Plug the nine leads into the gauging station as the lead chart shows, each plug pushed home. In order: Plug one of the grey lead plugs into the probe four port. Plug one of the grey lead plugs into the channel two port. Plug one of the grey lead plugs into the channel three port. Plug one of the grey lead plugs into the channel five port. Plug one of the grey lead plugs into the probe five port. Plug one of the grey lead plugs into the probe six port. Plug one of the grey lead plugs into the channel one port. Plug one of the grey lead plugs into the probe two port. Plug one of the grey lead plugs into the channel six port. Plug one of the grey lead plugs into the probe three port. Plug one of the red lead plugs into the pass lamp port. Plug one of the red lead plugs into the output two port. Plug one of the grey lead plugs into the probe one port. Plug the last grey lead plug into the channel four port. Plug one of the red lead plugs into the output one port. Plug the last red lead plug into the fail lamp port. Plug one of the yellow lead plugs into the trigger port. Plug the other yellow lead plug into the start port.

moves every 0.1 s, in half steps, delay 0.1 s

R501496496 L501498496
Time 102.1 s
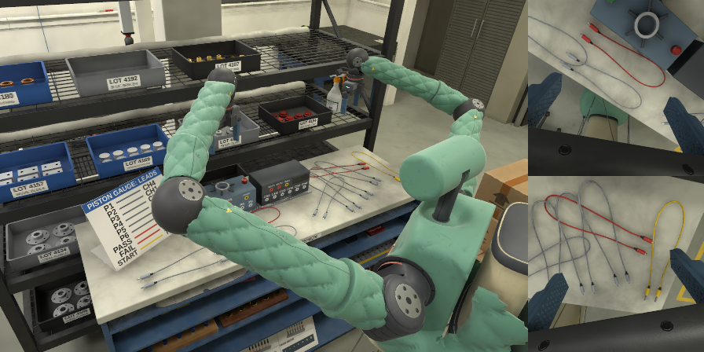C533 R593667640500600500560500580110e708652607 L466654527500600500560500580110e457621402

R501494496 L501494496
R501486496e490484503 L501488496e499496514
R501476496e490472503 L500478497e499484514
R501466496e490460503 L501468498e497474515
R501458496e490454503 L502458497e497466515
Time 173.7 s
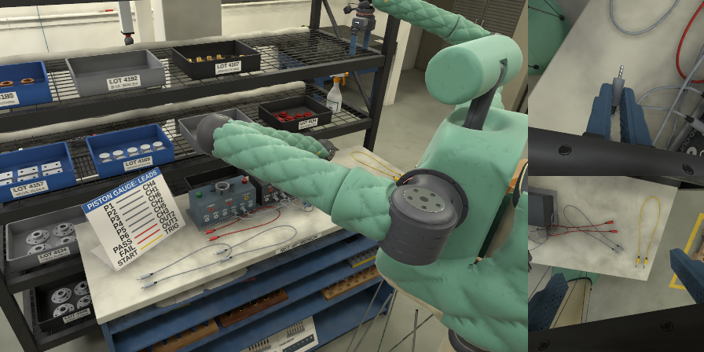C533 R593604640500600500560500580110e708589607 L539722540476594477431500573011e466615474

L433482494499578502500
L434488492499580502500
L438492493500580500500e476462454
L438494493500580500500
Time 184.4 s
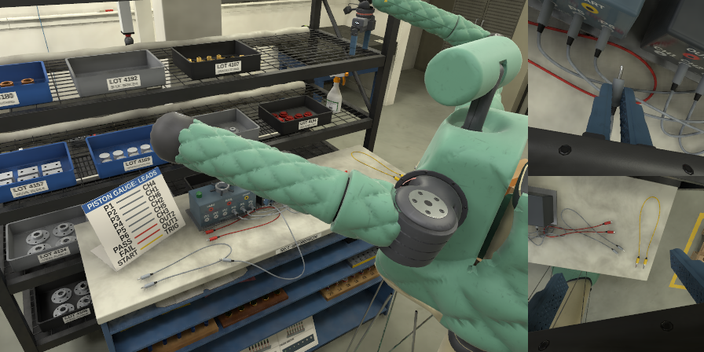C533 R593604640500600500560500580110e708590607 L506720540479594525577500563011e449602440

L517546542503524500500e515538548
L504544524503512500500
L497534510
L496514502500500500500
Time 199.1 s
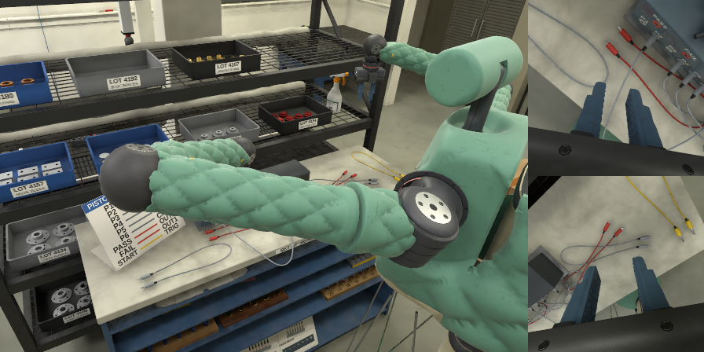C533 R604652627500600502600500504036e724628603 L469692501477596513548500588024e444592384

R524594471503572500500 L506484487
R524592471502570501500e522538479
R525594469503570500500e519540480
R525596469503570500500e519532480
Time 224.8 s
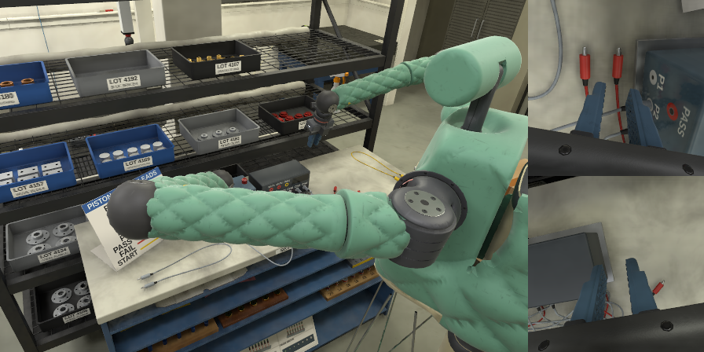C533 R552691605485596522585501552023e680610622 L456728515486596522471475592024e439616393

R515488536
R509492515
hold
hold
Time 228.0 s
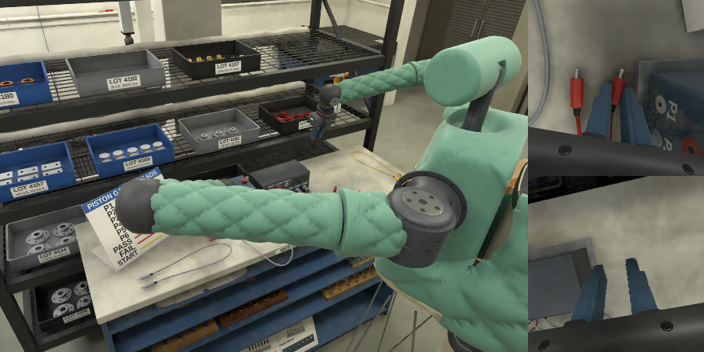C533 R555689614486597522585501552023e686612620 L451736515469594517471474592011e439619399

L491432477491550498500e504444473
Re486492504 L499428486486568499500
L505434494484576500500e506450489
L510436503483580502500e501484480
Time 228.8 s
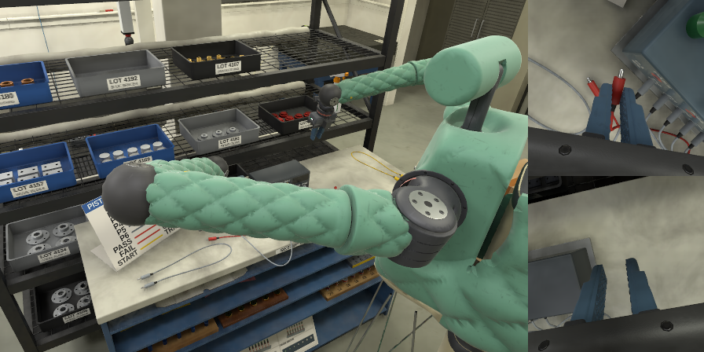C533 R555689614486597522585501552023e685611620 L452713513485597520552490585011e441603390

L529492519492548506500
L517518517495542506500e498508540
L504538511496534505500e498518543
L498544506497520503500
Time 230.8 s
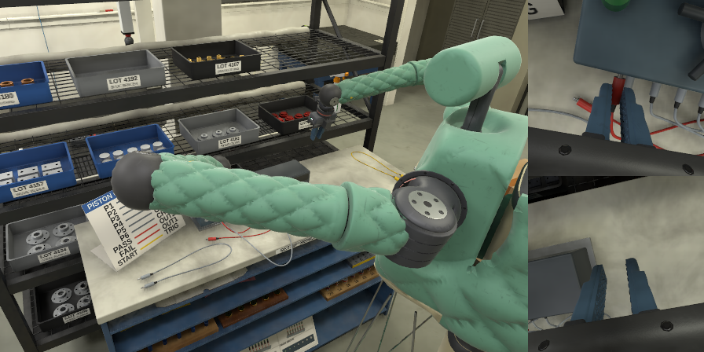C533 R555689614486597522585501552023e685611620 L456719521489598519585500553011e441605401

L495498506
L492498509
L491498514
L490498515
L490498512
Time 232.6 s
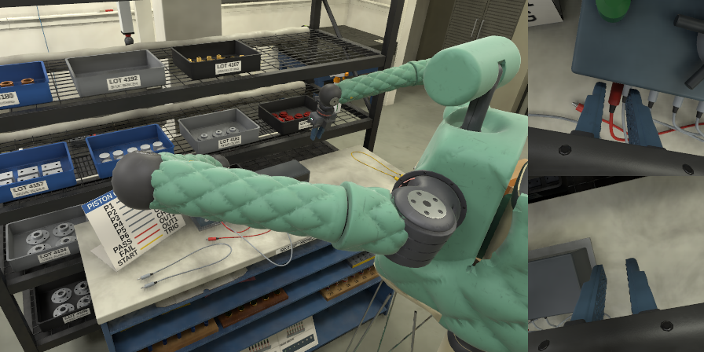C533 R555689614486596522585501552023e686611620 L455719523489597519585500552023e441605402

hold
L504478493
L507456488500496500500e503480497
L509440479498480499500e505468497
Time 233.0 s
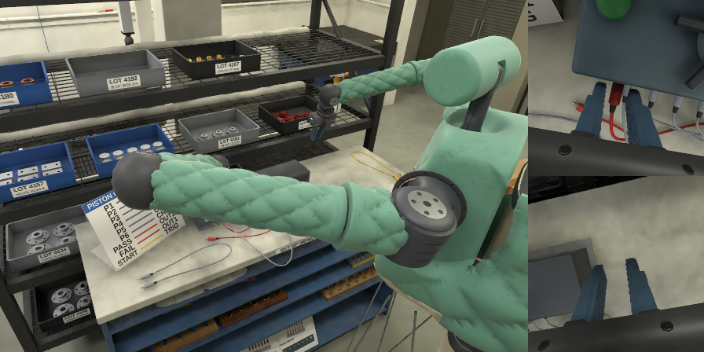C533 R555689614486597522585501552023e686611620 L455717522489597519585500552023e441603400

L513442472497462497500
L515464460495444496500
L515490450495434493500
L514520449494424492500e498512506
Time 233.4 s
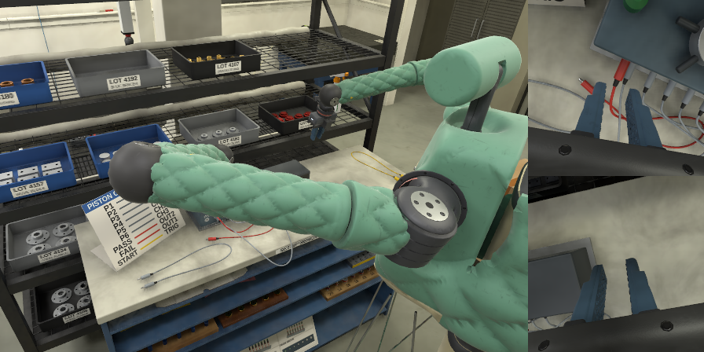C533 R555689614486597522585501552023e686611620 L457708517486598515570500571023e442598398

L512536458493420489500e496522517
L510550469496420489500e494536523
L508556478498422490500e492546522
L507556482499434492500e493544521
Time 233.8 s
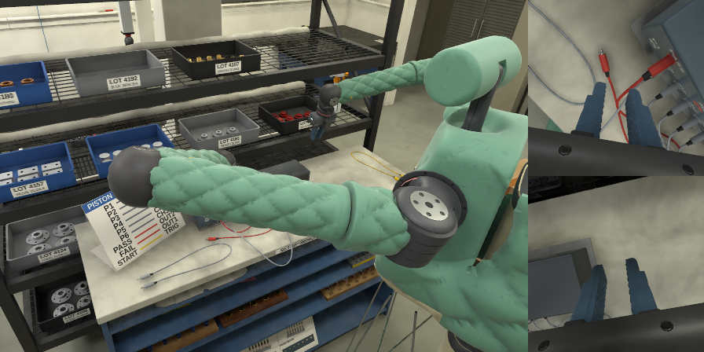C533 R555689614486597522585501552023e685611620 L459715509488599503523499597023e441601398

L503550487501448493500
L502542491501468496500
L501532496500486497500
L503518497
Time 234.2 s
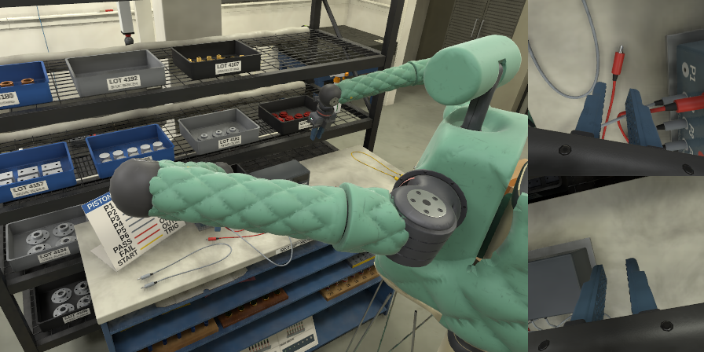C533 R555689614486597522585501552023e685611620 L460726507492600499485500599023e440608399

hold
L500498497
L500498497
L500500497499500504494
L495508496498500519500
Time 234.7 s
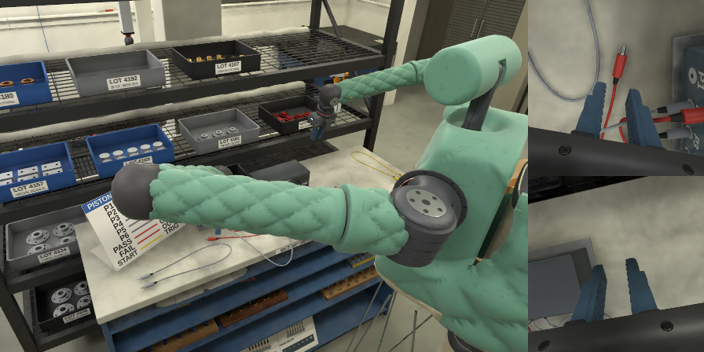C533 R555689614486597522585501552023e685611620 L460728507493600499484500599023e440610400

L488518495496502533500e501514543
L485528496493502543500e501534550
L484534494493500543500e503536559
L485530496495500537500e504536555
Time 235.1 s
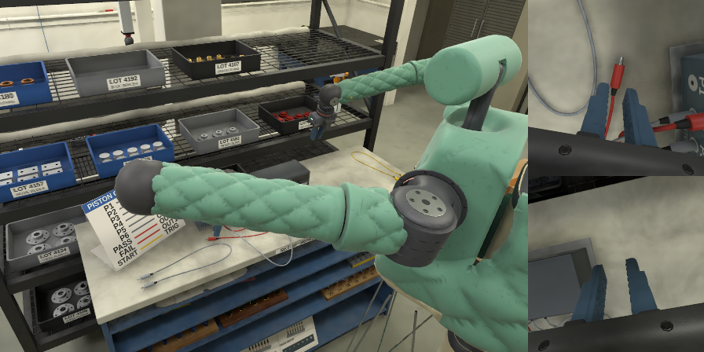C533 R555689614486597522585501552023e685611620 L458732507474597496484500599017e440612406

L487520497497500526500e502534535
L494514495e500538516
L497506495499500504483e499536502
hold
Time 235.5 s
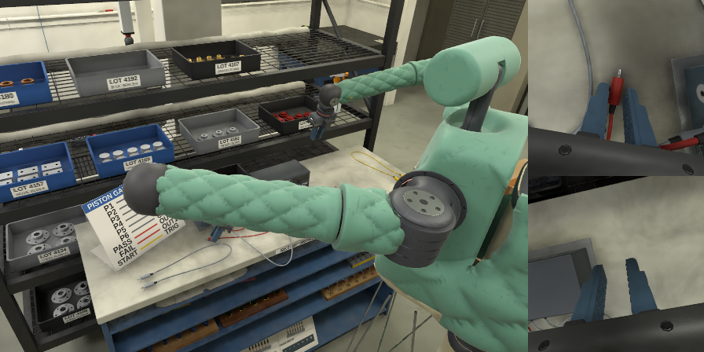C533 R555689614486597522585501552023e685611620 L455737506456590493484500599017e440619411

hold
hold
hold
hold
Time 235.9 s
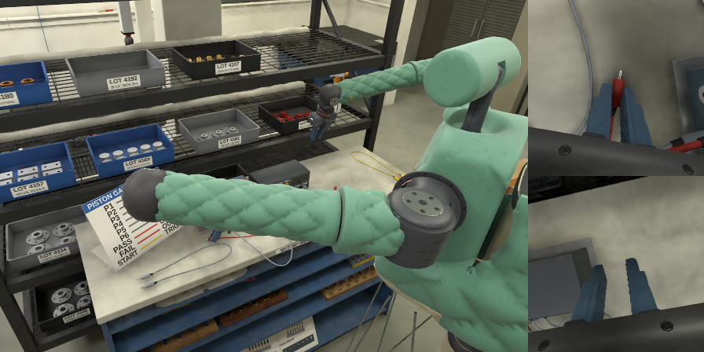C533 R555689614486597522585501552023e686611620 L455738506456590493484500599011e440620411

hold
L500478497
L506456499500502500500
L520428511500510500500
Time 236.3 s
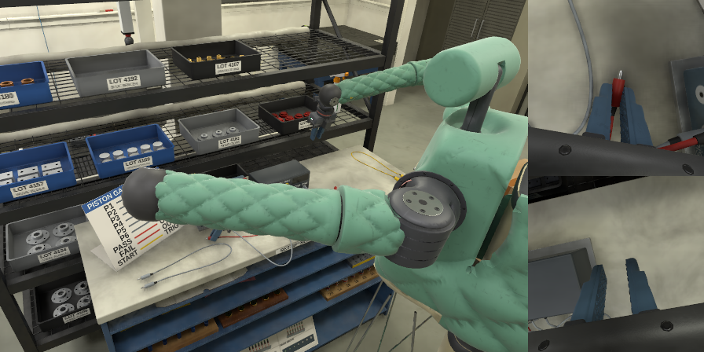C533 R555689614486597522585501552023e686611620 L455734507456590493485500599011e440618410

L541412523500520500500
L561406540500532500500
L577416551501542498500e513450544
L590432561500548497500
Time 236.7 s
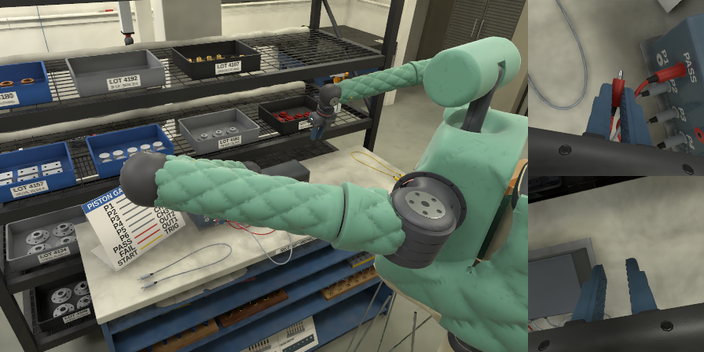C533 R555689614486597522585501552023e686611620 L464719513455590501501500600011e441610411

L596448566500552500500
L599468566500554500500
L599478566501556498500e518488569
L603486567500556497500e522492577
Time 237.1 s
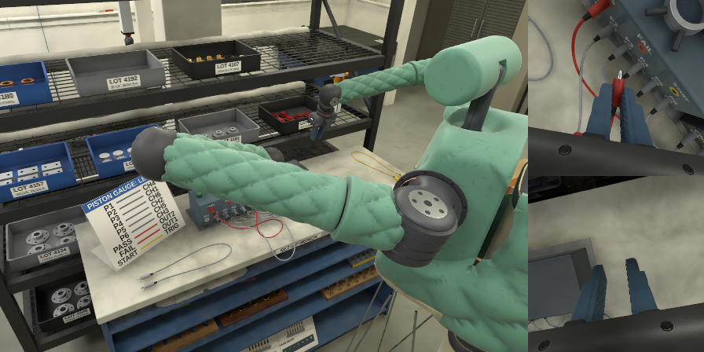C533 R555689614486597522585501552023e685611620 L487709528460590519543500590011e445601426

L603494567500554497500e522498577
L608498571501554498500e527504587
L603504570501550498500
L599510569501544498500
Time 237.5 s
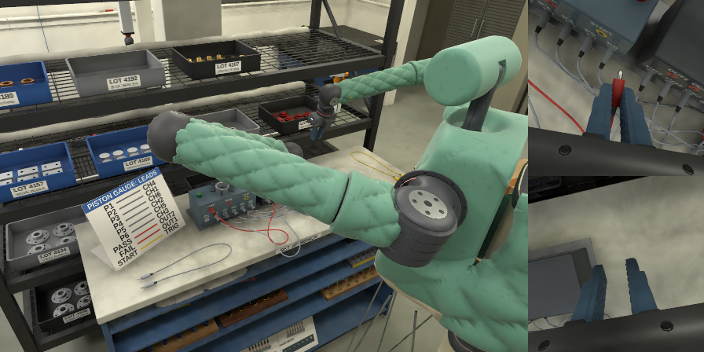C533 R555689614486597522585501552023e685611620 L505709541469590530570500571011e449600438

L584518564500536500500
L558532555500528500500
L530544543501518498500
L507544524501508498500
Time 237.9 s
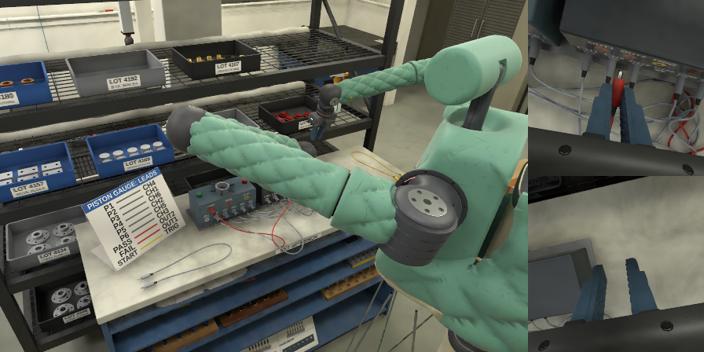C533 R555689614486597522585501552023e685611621 L521716555478590536585500552011e455606455

L497532513
L495516503e507514516
hold
L501496498
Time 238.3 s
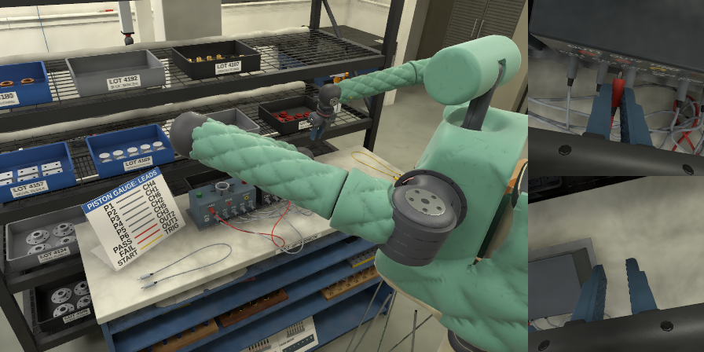C533 R555689614486597522585501552023e685611621 L520721557478590537586500551011e456609457

hold
hold
hold
L498496496
hold
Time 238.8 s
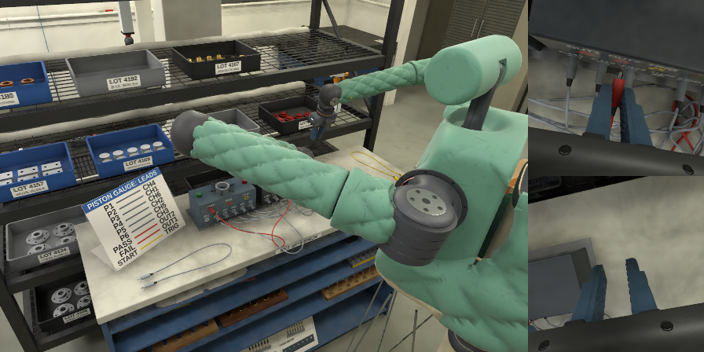C533 R555689614486597522585501552023e685611621 L521720558478590537586500551011e456608458

hold
hold
L499496502
L496496507
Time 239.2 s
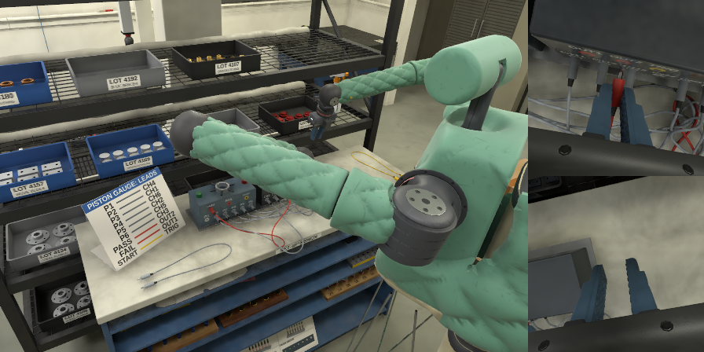C533 R555689614486597522585501552023e685611621 L520720557478590537586500551011e456608458

L495498509
L495498506
L496498505
L495496506
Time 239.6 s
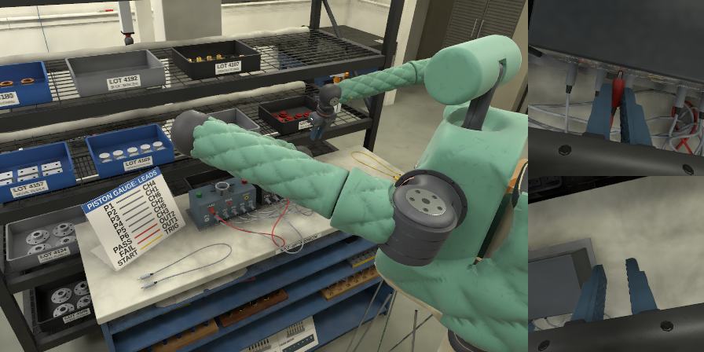C533 R555689614486597522585501552023e685611621 L519720559478590537586500551011e456608458

hold
hold
hold
L495496506
L493496512
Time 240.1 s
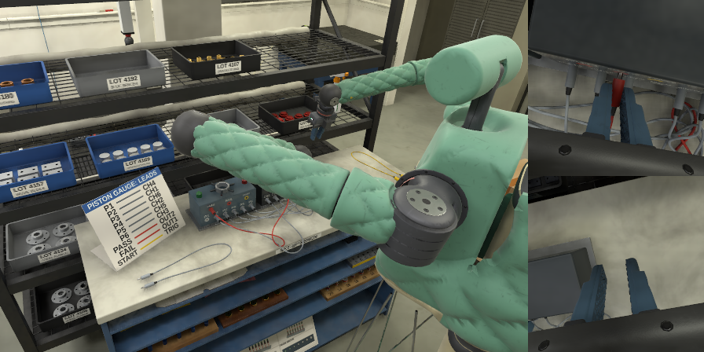C533 R555689614486597522585501552023e685611621 L519720560479591536586500551011e457608458

L490496515
L489498517
hold
hold
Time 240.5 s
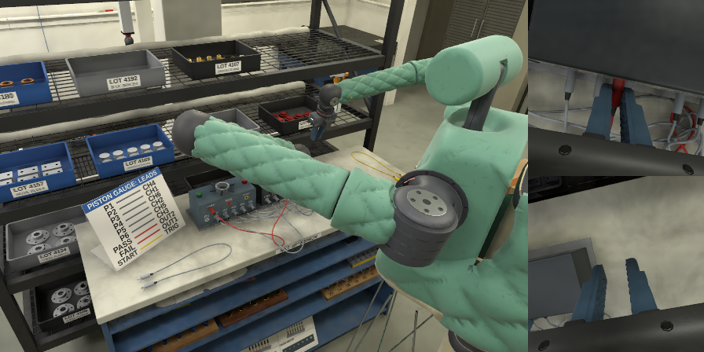C533 R555689614486597522585501552023e685611621 L518720561479591536586500551011e457608459

hold
hold
hold
L497498503
L500498497504500501513
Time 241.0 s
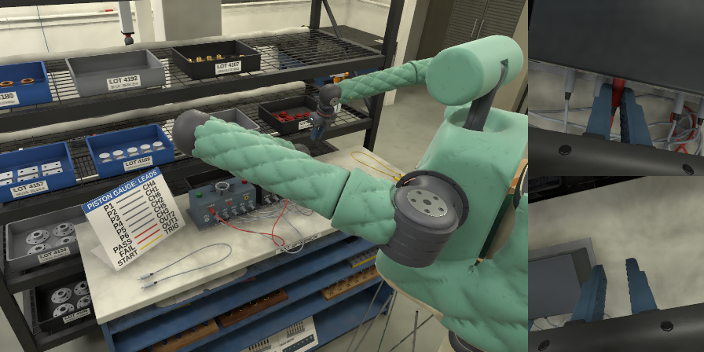C533 R555689614486597522585501552023e685611621 L518720561479591535586500551011e457608459

L501498496
hold
hold
hold
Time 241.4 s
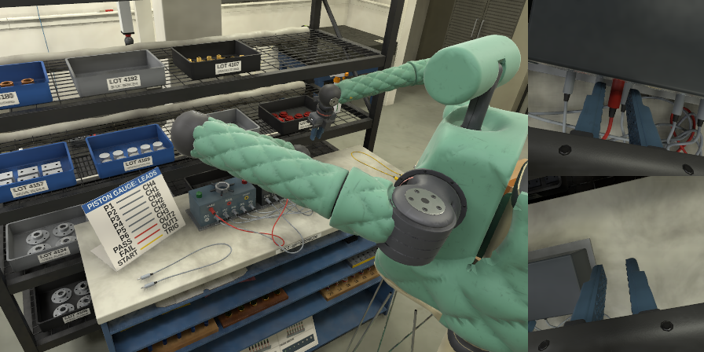C533 R555689614486597522585501552023e685611621 L518721561479591537586499551024e456609458

hold
hold
hold
hold
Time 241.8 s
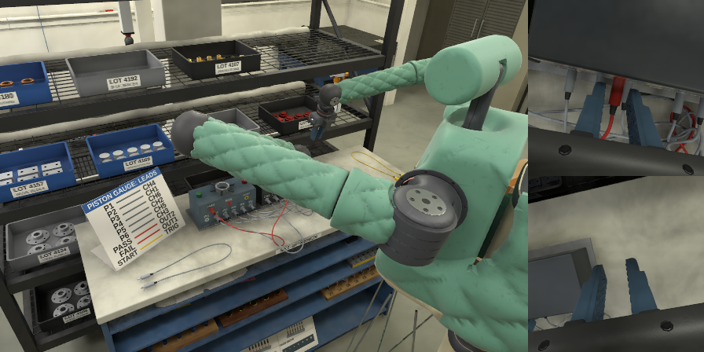C533 R555689614486596522585501552023e685611621 L518720561479590537586499551024e456609458

hold
hold
L503496497
hold
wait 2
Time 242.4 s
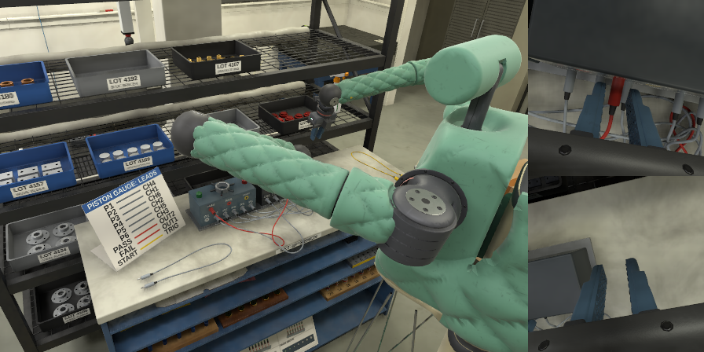C533 R555689614486597522585501552023e685611621 L518720561479590537586499551024e457609458

L505482491
L505464481
L495448462500496500500
L475448443497490500512
L444458426496480499500
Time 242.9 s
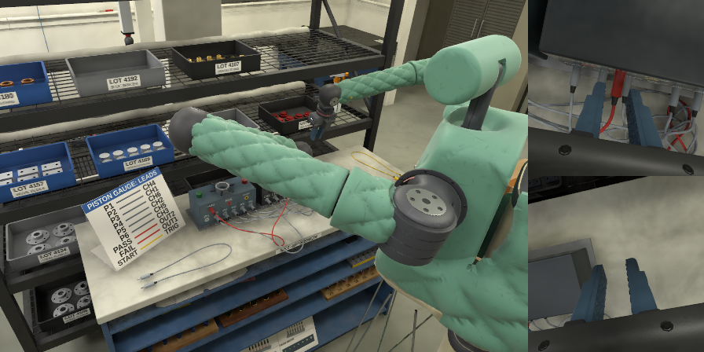C533 R555689614486597522585501552023e685611621 L518715558478590537585499552024e455605455

L418474414495472496500e467478414
L402486409494466495500
L398492410492464494500
L399496412492460494500
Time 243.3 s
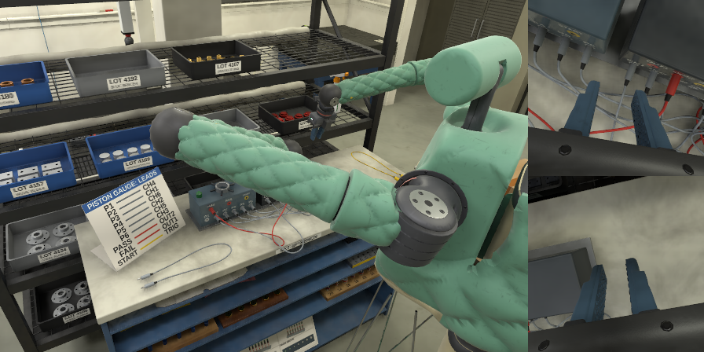C533 R555689614486597522585501552023e685611620 L503709542474592530575500566036e449599437

L399496412494456492500e477502408
L402498412494454492500e480502408
L401498413494454492500e484506412
L402500412493452489500e487514412
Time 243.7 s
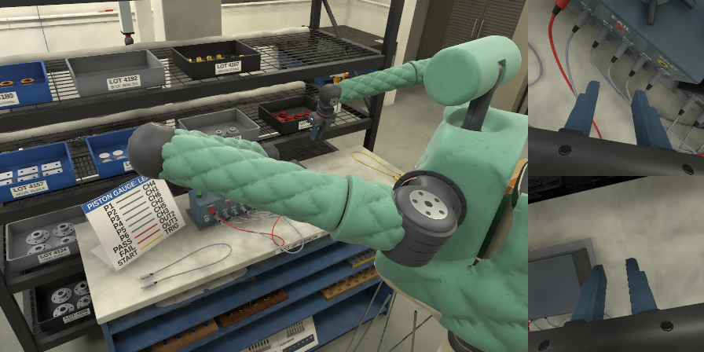C533 R555689614486597522585501552023e685611620 L483708525472595518552499585036e444598416

L401498413496450489500e492510413
L404502416496452489500
L402504414496452489500
L405504414499452489500
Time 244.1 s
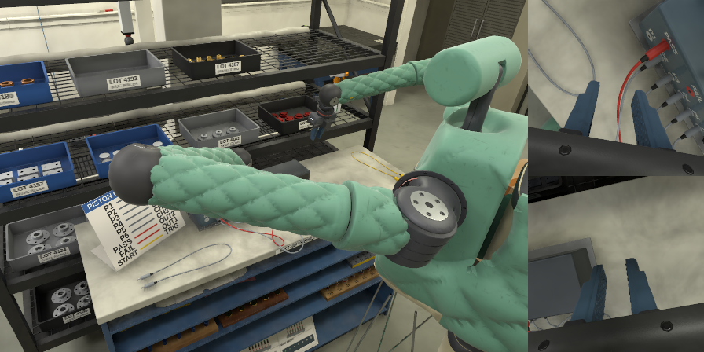C533 R555689614486597522585501552023e685611620 L462709507476597505520500598036e442600395

L401506413500452490500e502520419
L402512414500454490500e504518429
L401516413500456490500
L402522412500458490500
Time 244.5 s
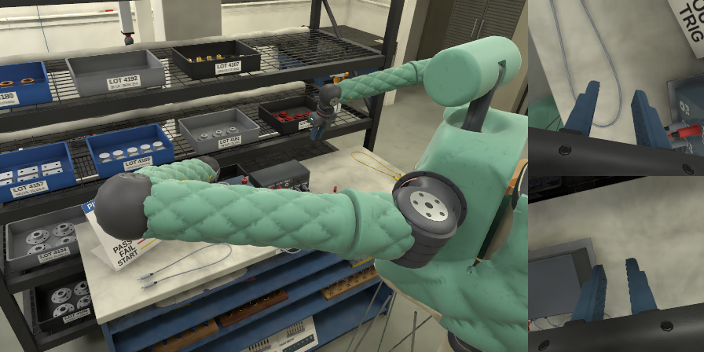C533 R555689614486597522585501552023e686611620 L443711490483599498487500599036e442603376

L402528412502460491500e507532441
L407534418502466494500e507528454
L411540422502470494500e505528465
L428544436503478497500e502532478
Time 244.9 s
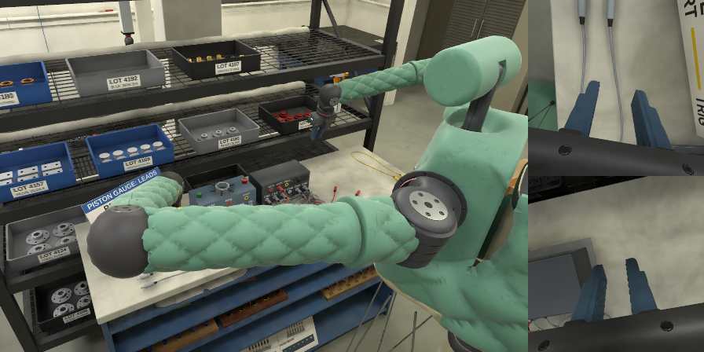C533 R555689614486597522585501552023e686611620 L423717473491599496460500592036e444609361

L447542454501484498500
L470540470
L488530490500496500500
L500516497
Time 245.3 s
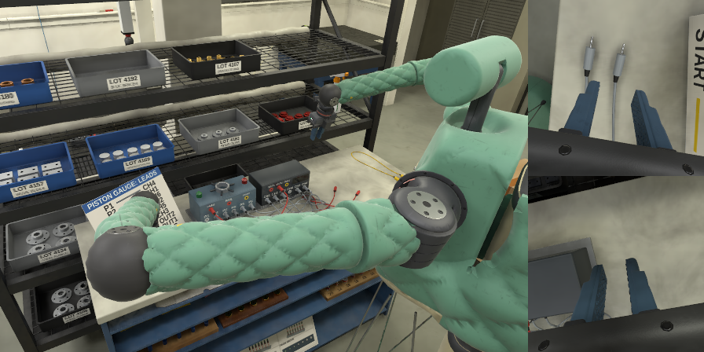C533 R555689613486597522585501552023e686611620 L410727463494600496449501586036e445615356

hold
hold
L501496498
hold
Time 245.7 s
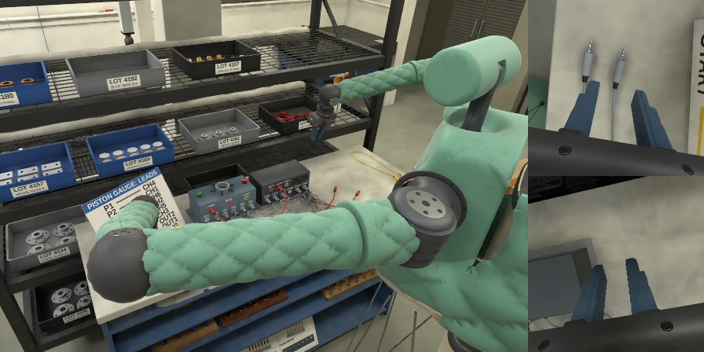C533 R555689614486597522585501552023e686611620 L410728463494600495449501586036e445615356

hold
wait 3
L498508499495500512488e493514521
L495520496489500522500e491526526
L492530494486500527500e488530540
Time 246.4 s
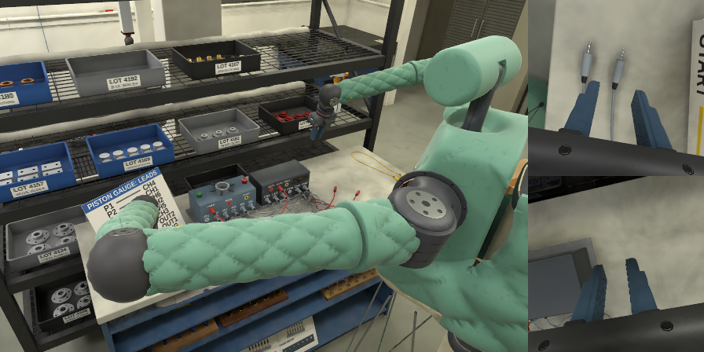C533 R555689614486597522585501552023e686611620 L410730463489599493449500586034e444617358

L491534492484500529500e488532540
Re483494504 L491530492487500523500e490536534
L495522493491500514500e492536525
L497514495496500507500
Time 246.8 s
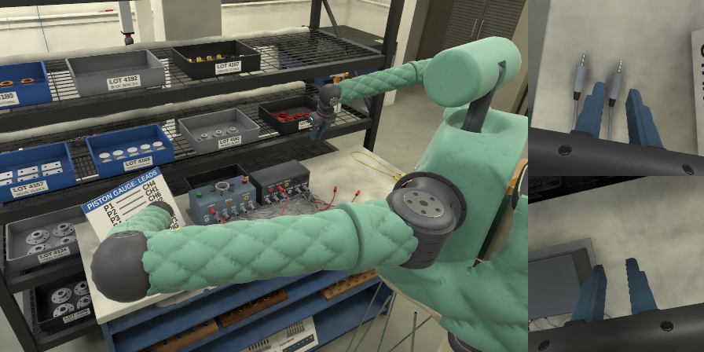C533 R555689614486597522585501552023e686611620 L408736462474595484449500586024e443621361

L499506494
hold
L500498497
L501498498500500500476
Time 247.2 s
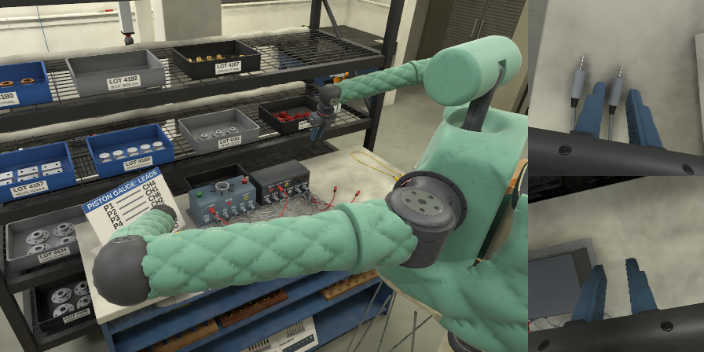C533 R555689614486597522585501552023e686611620 L407738461471594483449500586024e443624362

hold
L501498498
hold
hold
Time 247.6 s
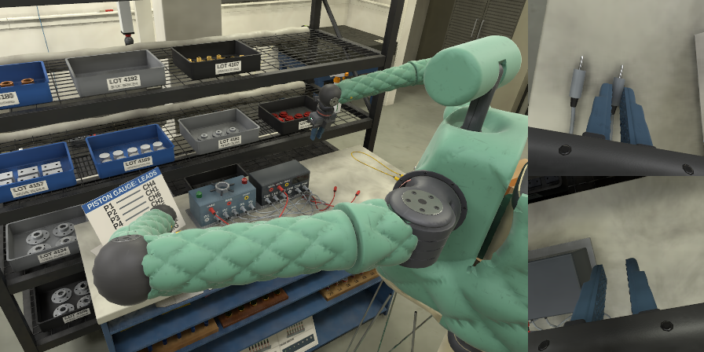C533 R555689614486597522585501552023e686611620 L407738462471594483449500586010e443624362

hold
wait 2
L501478498
L504456501502504501500
L514428511506516502500
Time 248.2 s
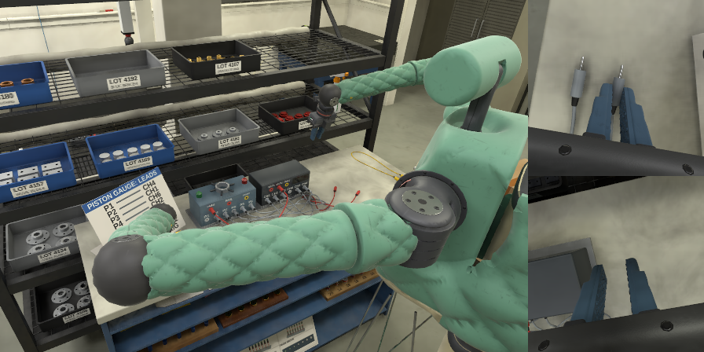C533 R555689614486597522585501552023e686611620 L407736462470594483449500586010e443623361

L527410524509530505500
R503496497 L540404543513544506500e508464478
L551416555517554504500
L559432564519562502500
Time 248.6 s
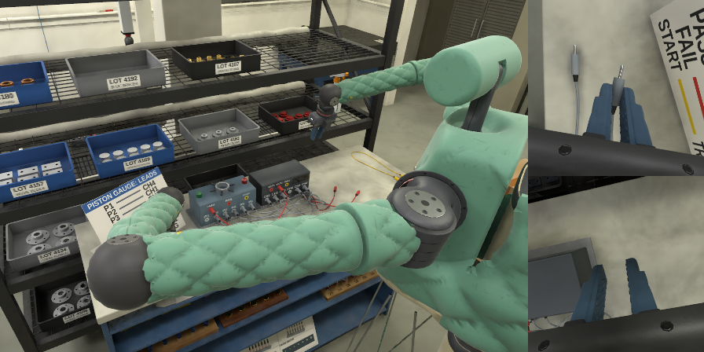C533 R555689613486596522585501552023e686611620 L415716470465594501476490597010e446615353

L563450568522566502500
L565468572524566499500e502500494
L568482574525568495500e499502504
L570494576522570492500
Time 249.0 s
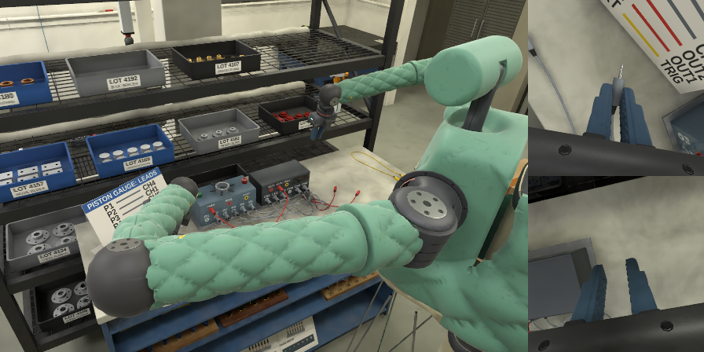C533 R555689614486597522585501552023e685611620 L426709483470592527516477596010e447615349

L570506576522568489500
L571522577521568487500
L570536576520566485500e480528559
L567550570517560486500e478540570
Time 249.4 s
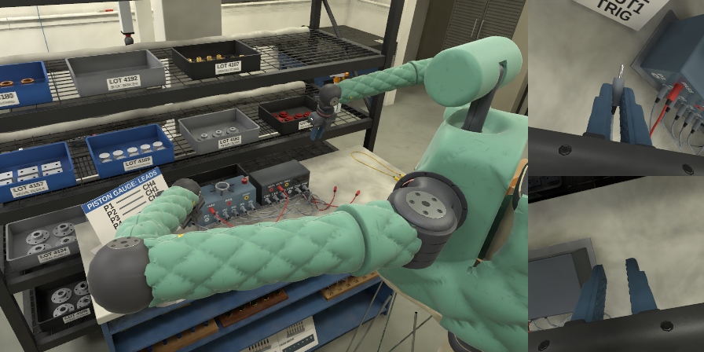C533 R555689614486597522585501552023e685611620 L441712498496587548555462574010e446617353

L559562567514554486500e478554577
L547568557512542489500
L534562546506528492500
L521548531503514497500
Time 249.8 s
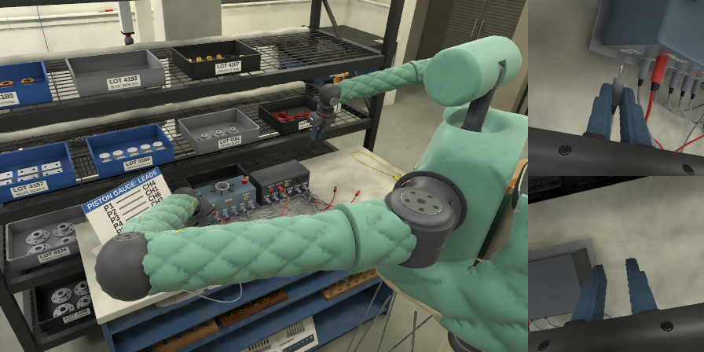C533 R555689614486597522585501552023e685611620 L451724512521582553573451548010e442625365

L515532520
L506514508
hold
L500498497
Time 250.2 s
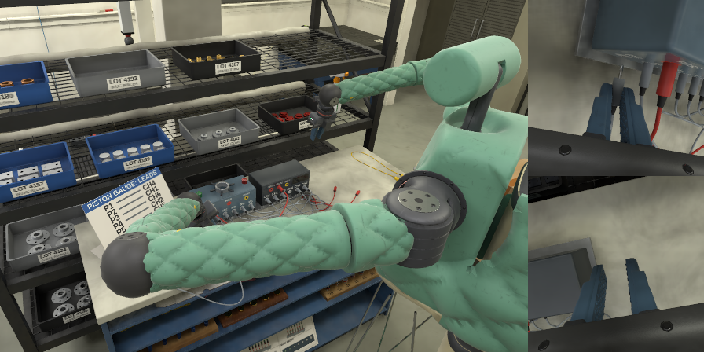C533 R555689614486597522585501552023e686611620 L454731516524582552574450544010e441631372

hold
hold
hold
hold
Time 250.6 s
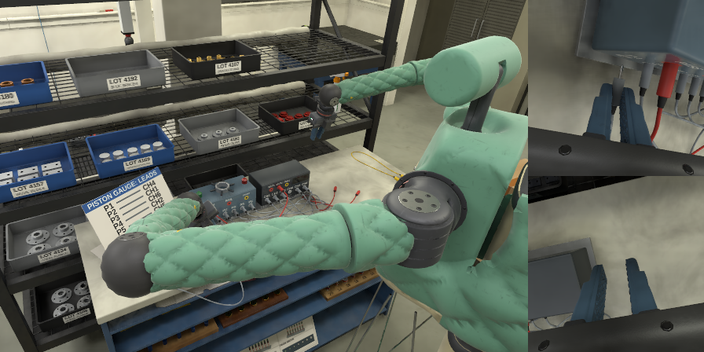C533 R555689614486597522585501552023e686611620 L454731516523582552574450544010e441631372

hold
hold
L499496502
L496496505
L495496506
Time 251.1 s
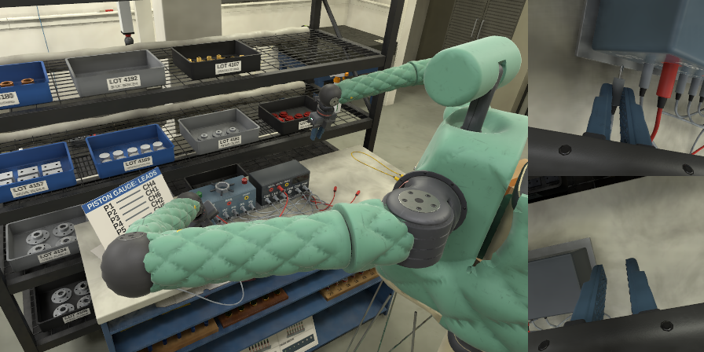C533 R555689614486597522585501552023e686611620 L454731516523582552574450545010e441631372

L495498506
L495498506
L495498506
hold
